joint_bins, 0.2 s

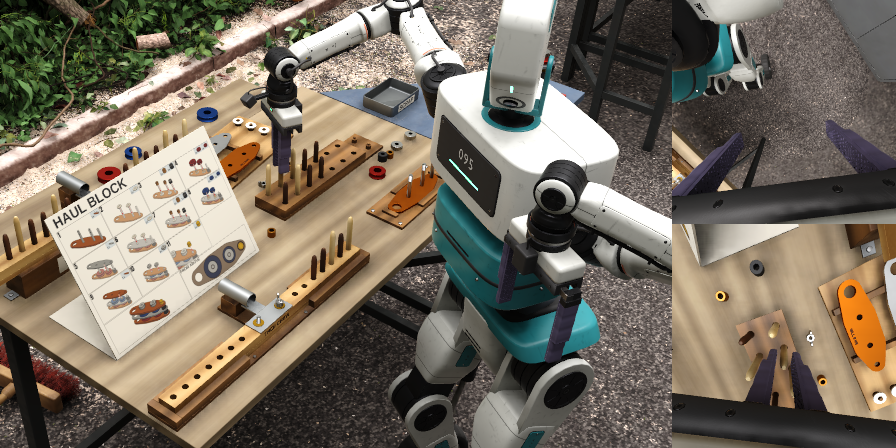R joints 69 105 -83 110 -89 76 3, 281 -539 91, -1 0 -100, 3 -100 0, 22. L joints 30 110 12 140 -44 102 -129, 204 312 322, 0 0 -100, 0 100 0, 128. Torso joints 377. Base. Camera 943 1140 1319, -34 -71 -61, -91 40 5

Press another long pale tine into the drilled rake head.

128 128 128 128 128 128 128 1 128 128 128 128 128 128 128 255 128 128 128 128
